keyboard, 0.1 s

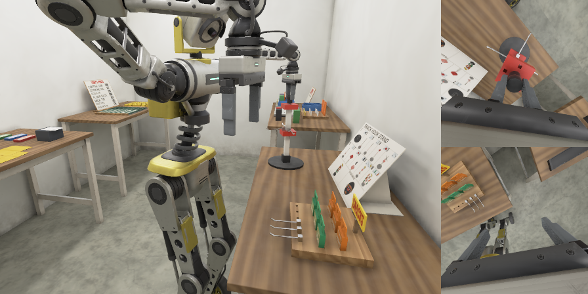R 43 112 500, 0 100 0, -46 0 -89, 110. L 367 180 1393, 0 100 0, -31 0 95, 30. Base. Camera 1277, 0 31 95, 100 1 0

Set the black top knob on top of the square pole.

L> z16
